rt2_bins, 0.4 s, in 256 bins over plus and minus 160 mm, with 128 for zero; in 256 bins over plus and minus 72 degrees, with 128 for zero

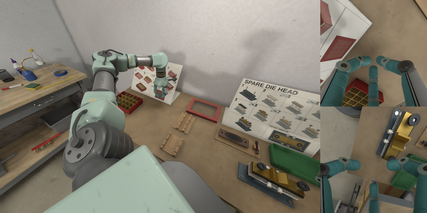R 461 -205 1039, 0 0 -100, 98 17 0, 53, tips 0 -35 136, 30 18 136, -30 17 136. L 459 531 951, 2 -2 -100, 2 -100 2, 12, tips 0 14 147, 12 -7 147, -11 -7 146. Base. Head 52 43. Camera 80 62 1410, 45 57 -69, 79 -62 -1

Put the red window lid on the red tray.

0 128 128 128 128 128 128 159 128 128 128 128 128 128 128 128 128 128 128 128 128 128 128 234 128 128 128 128 128 128 128 128 128 128 110 122 128 128
